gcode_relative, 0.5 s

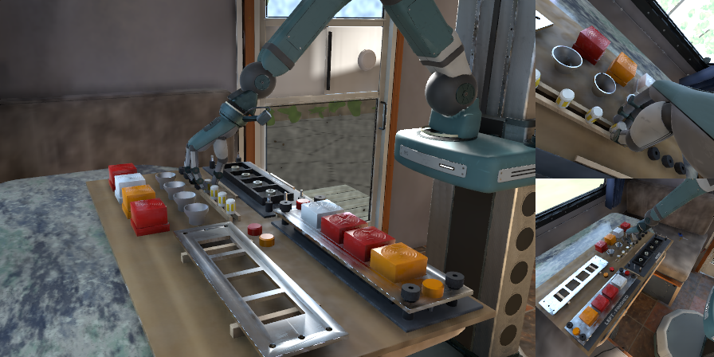R 630 -90 363, 0 0 -100, 98 -18 0, 9, tips 15 34 124, 24 58 125, 6 58 125. Base. Camera 941 862 681, -41 -86 -30, -90 43 0

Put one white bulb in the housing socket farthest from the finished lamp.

G91 G1 X-6.5 Y-6.8 Z16.8 A0.0 B0.1 C-0.9 S0.0
